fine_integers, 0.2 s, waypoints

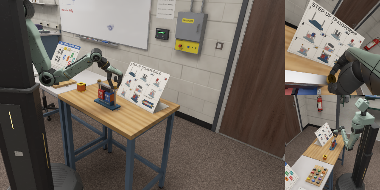R 173 -524 1053, 2 -3 -100, 43 -90 3, 10, tips 12 35 148, 21 74 150, 8 54 76, -14 52 67. Base. Camera -1127 -687 1569, 92 -2 -40, 1 -100 7
17293,-52447,105339,30330,6902,204,996,1154,3531,14755,2093,7447,14957,804,5427,7605,-1352,5200,6707,0,0,0

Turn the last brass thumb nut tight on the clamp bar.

17165,-52434,105321,30636,4892,105,0,2870,6435,13754,2594,4946,13957,800,5352,7668,-1351,5212,6711,11,0,2
